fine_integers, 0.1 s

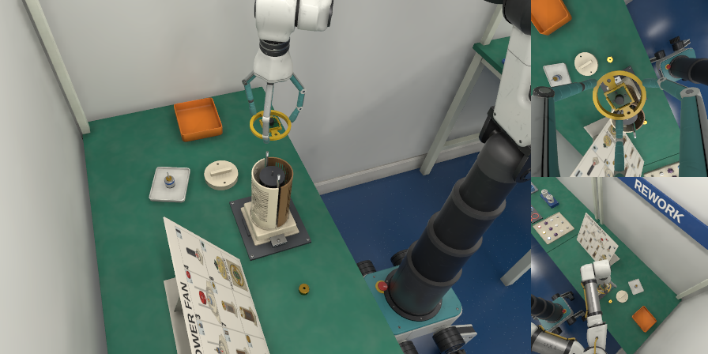R 457 -264 278, 0 0 -100, -55 84 0, 92, tips 0 -52 199, 45 26 200, -47 27 199. Base. Camera 701 428 979, -20 -60 -78, -96 29 3
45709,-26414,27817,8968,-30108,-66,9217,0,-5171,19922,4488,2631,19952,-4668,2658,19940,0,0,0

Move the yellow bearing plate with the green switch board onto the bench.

44509,-30516,23586,8965,-30060,-25,7727,0,-3969,19843,3068,1822,19846,-3242,1698,19839,-9,24,-2
